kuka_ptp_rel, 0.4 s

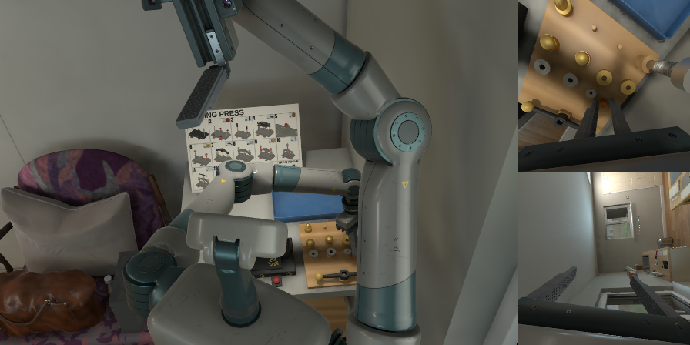R joints 144 -9 -47 63 51 86 53, -2 -7 1904, -93 -35 9, 1 -25 -97, 128. L joints 79 13 -94 72 -90 73 -49, 667 -10 893, -6 -18 -98, 95 -30 0, 26. Torso joints 782. Base. Camera -316 -307 2119, 63 41 -66, 49 -87 -7

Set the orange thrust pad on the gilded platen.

L: PTP_REL {A1 0.13, A2 0.06, A3 0.06, A4 0.11, A5 0.08, A6 0.12, A7 0.04}
